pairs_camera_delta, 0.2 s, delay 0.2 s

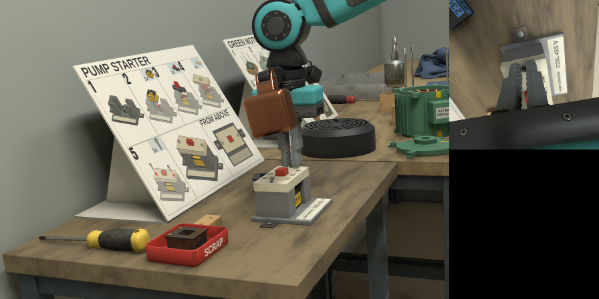R 113 16 1099, 9 98 20, 90 1 -43, 8. Camera 1090, -9 -97 -21

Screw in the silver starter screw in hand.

position x=+1 y=+0 z=+0 rotation rx=+5.4 ry=+55.2 rz=+11.8 grip=-8
